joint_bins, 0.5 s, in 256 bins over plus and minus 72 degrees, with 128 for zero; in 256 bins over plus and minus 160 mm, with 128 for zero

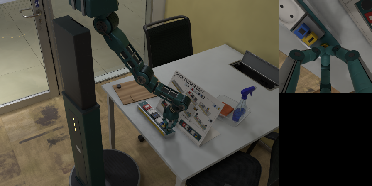R joints 59 32 39 12 -109 18, 290 -317 70, 0 -1 -100, 21 -98 1, 2, tips 0 -10 152, 8 4 153, -9 5 153. Torso joints 815. Base. Camera -669 -1160 1323, 51 60 -62, 78 -63 2

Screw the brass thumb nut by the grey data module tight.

139 103 171 170 155 217 13 128 127 128 129 129 128 128 128 128 128 128 128 128
